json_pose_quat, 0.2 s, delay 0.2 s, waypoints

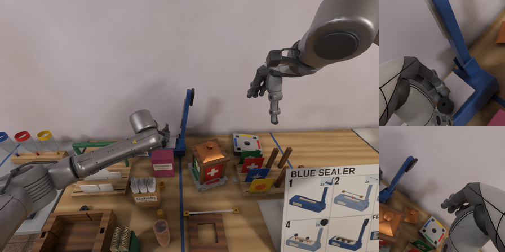R 509 -238 410, 0 0 -100, 100 0 0, 104, tips 9 -10 133, 25 112 135, 7 113 135, -11 113 131. L 717 58 82, 0 2 -100, -94 34 1, 32, tips 15 -27 134, 25 -75 135, 7 -74 135, -11 -43 71. Base. Head -6 40. Camera 140 -9 669, 76 -7 -65, -10 -100 0
{"right": {"position": [0.509, -0.238, 0.410], "rotation": [0.001, -0.707, -0.707, 0.000], "gripper": 0.104, "thumb": [0.009, -0.010, 0.133], "index": [0.025, 0.112, 0.135], "middle": [0.007, 0.113, 0.135], "ring": [-0.011, 0.113, 0.131]}, "left": {"position": [0.717, 0.058, 0.082], "rotation": [0.004, -0.575, 0.818, 0.008], "gripper": 0.032, "thumb": [0.015, -0.027, 0.134], "index": [0.025, -0.075, 0.135], "middle": [0.007, -0.074, 0.135], "ring": [-0.011, -0.043, 0.071]}, "base": [0.000, 0.000, 0.000], "head": [-0.098, 0.701]}

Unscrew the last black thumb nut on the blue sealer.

{"left": {"position": [0.717, 0.060, 0.082], "rotation": [0.000, -0.210, 0.978, 0.001], "thumb": [0.014, -0.026, 0.134]}}
